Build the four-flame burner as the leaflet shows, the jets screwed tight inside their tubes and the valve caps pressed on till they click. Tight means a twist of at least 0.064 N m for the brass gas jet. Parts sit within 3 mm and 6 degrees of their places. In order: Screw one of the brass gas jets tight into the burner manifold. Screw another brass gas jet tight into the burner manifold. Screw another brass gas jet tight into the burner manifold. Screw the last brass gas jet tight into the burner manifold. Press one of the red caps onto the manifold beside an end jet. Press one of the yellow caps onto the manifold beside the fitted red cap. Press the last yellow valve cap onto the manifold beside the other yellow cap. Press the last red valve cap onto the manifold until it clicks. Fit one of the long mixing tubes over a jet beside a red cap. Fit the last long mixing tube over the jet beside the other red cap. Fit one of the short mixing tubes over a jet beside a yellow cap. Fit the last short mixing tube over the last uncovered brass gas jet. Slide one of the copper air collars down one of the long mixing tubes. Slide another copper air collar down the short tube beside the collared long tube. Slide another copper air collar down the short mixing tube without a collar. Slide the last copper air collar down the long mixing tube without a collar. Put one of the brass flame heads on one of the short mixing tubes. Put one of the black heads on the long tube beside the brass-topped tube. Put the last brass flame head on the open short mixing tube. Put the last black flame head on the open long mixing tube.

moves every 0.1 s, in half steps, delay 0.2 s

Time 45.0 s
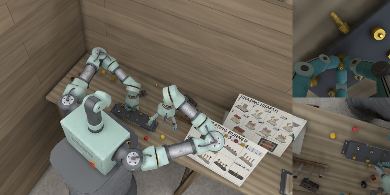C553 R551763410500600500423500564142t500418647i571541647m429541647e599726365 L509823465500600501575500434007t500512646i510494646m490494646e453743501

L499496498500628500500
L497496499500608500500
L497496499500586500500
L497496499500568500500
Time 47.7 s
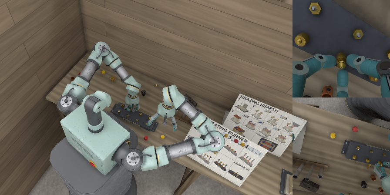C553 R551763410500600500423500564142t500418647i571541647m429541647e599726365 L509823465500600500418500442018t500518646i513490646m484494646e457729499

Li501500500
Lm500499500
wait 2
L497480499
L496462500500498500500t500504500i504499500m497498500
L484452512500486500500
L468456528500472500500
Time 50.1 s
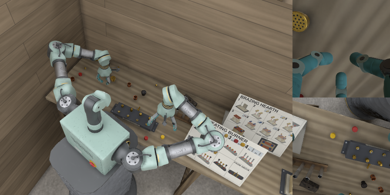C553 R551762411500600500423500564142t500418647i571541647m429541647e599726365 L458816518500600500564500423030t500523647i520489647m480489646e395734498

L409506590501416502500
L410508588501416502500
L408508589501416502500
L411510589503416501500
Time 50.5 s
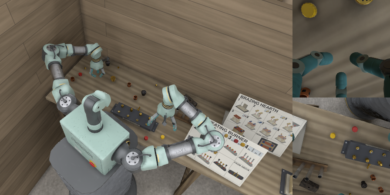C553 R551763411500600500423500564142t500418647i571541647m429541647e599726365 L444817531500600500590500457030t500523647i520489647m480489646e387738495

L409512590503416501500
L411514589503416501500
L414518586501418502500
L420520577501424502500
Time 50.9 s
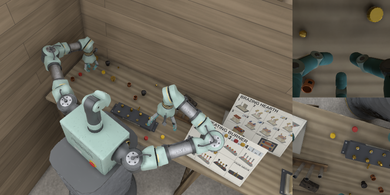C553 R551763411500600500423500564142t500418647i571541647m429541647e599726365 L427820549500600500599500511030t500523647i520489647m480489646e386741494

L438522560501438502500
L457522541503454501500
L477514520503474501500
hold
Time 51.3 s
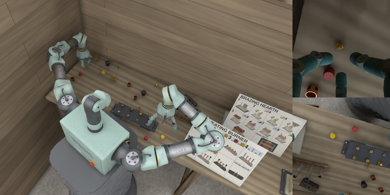C553 R551763411500600500423500564142t500418647i571541647m429541647e599726365 L415824562500600499586501551030t500523647i520489647m480489646e391744497

hold
hold
hold
hold
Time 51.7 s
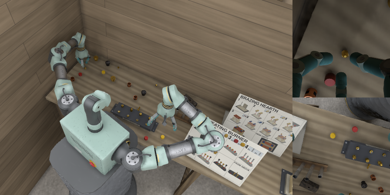C553 R551763411500600500423500564142t500418647i571541647m429541647e599726365 L413826564500600500581500558030t500523647i520489647m480489646e394746498

hold
hold
L501496495
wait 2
L501496495
hold
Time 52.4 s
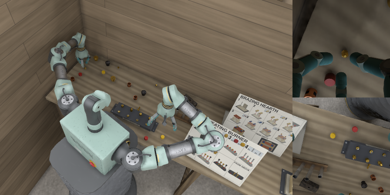C553 R551763411500600500423500564142t500418647i571541647m429541647e599726365 L413826564500600500582500558030t500523647i520489647m480489646e393746498

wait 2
L506506494500516500500t500498499i498501499m502501499
L509516492499532498500t500495498i494504497m506504497
L511532491499552498500t500499500i499501500m501501500
L508538490499558498500t500497499i496502499m503502499
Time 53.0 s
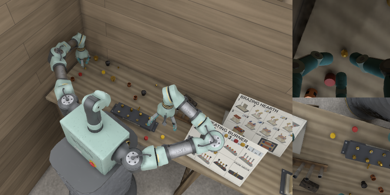C553 R551763411500600500423500564142t500418647i571541647m429541647e599726365 L413826563500600500584500555028t500522646i519489646m481489646e393746498

L505542492500544500500t500495498i493504497m506504497
L503538494500524500500t500501500i500500501m500500501
L501524495t500499500i498501500m502501500
L500510496t500500502i500500503m499499503
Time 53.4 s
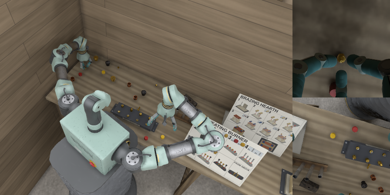C553 R551763411500600500423500564142t500418647i571541647m429541647e599726365 L415833562500600499596500529016t500517644i513493644m486493644e395750499

Lm501500502
Lt500498501i498501501m502501501
L501496497t500496500i496502500m504502500
Lt500496500i495503500m505503500
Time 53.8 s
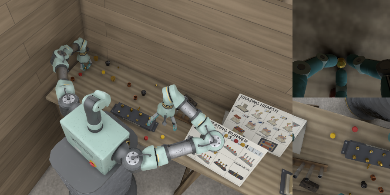C553 R551763411500600500423500564142t500418647i571541647m429541647e599726365 L415836562500600499596500527017t500518646i513492647m486492647e396752499

Lt500496500
Lt500499500i499501499m501501499
Lt500497498i495503496m505503496
Lt500494496i491506494m509505494
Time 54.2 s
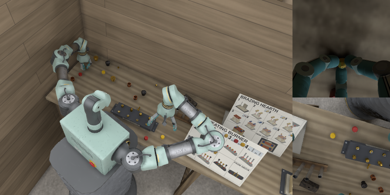C553 R551763411500600500423500564142t500418647i571541647m429541647e599726365 L415836563500600499596500527010t500514647i510494647m489494647e396752499

Lt500492496i489507494m511506494
hold
Lm510505495
hold
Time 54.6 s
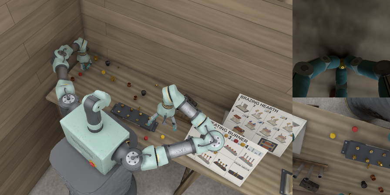C553 R551763411500600500423500564142t500418647i571541647m429541647e599726365 L415836563500600499596500527008t500514646i510495646m490494646e396752499

hold
L502480496
L510464494500498500500
L539456491502488499500e509470507
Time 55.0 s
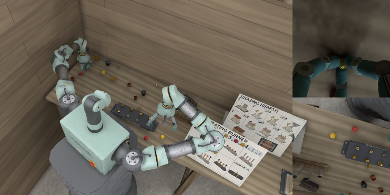C553 R551763411500600500423500564142t500418647i571541647m429541647e599726365 L415836562500600499596500527008t500514646i510495646m490494646e396752499

L573460485500476500500e523474507
L603464474501466502500e534472515
L621466461500462500500
L626464449500460500500
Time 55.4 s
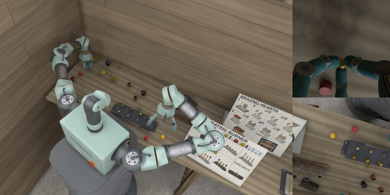C553 R550763411500600500423500564142t500418647i571541647m429541647e599726365 L422830561501600500594500535008t500514646i510495646m490494646e396748499

L624466439500458500500
L618466428500456500500
L616466420500456500500
L609468413500456500500
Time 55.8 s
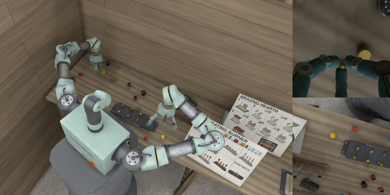C553 R551763411500600500423500564142t500418647i571541647m429541647e599726365 L443825554500600500583500555008t500514646i510495646m490494646e400743501

L606470408500456500500
L602472401500456500500
L597472397499456498500
L592474392499456498500
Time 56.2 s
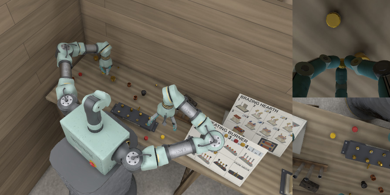C553 R551763411500600500423500563142t500418647i571541647m429541647e599726365 L459821542500600500569500572008t500514646i510495646m490494646e404740502

L586478389499456498500i489505494m509506495
L581480385498456501500e552490509
L575484379498458501500e556492509
L570486375498458501500e561496508
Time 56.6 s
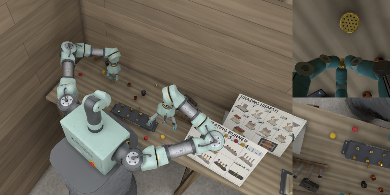C553 R551763411500600500423500564142t500418647i571541647m429541647e599726365 L476817522500600500546499589008t500514646i509495646m490495646e410738503

L561490371500456500500e560500507
L552494367500456500500
L544500365499456498500
L530504366499458498500
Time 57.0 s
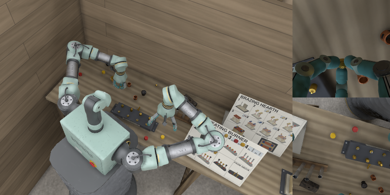C553 R551763411500600500423500564142t500418647i571541647m429541647e599726365 L487815504500600500526500597008t500514646i509494646m490495646e419737504

L518510373499460498500
L506510396499468498500
L501510423498476501500
L497506455498486501500
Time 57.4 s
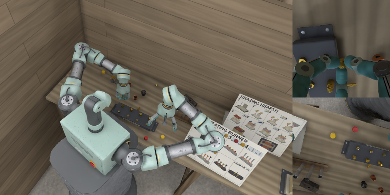C553 R551763410500600500423500564142t500418647i571541647m429541647e599726365 L493816480500600501499499600008t500514646i509494646m489495646e429740505

hold
hold
Lt500492496i490506494m510504495
hold
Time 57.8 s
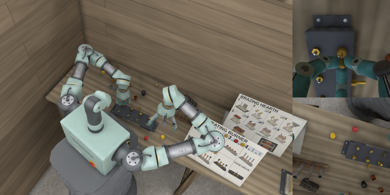C553 R551763410500600500423500563142t500418647i571541647m429541647e599726365 L493817472500600500491500600008t500514646i509494646m489495646e433743505

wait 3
L497498499
hold
hold
L497502499
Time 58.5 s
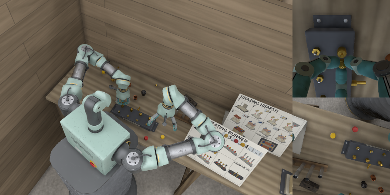C553 R551763410500600500423500564142t500418647i571541647m429541647e599726365 L493817472500600500491500600008t500514646i509495646m490494646e433743505

L497506499503500501500
L496510498505500501500
L498510497506500503500
L498510497
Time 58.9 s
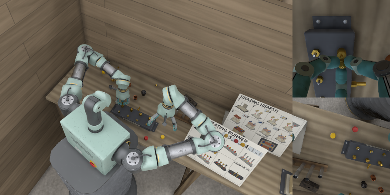C553 R551763410500600500423500564142t500418647i571541647m429541647e599726365 L493818473500600500491500600008t500514646i509495646m490494646e433743505

L499512498
L497512499
L497512499
L497510499
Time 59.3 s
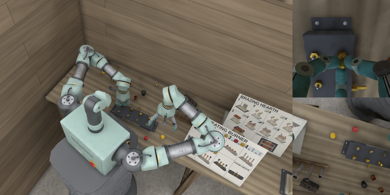C553 R551763410500600500423500564142t500418647i571541647m429541647e599726365 L493820472498600503491497600008t500514646i509495646m490494646e435744505

L499508498
L499506498i490507494m510507494
hold
L497498499
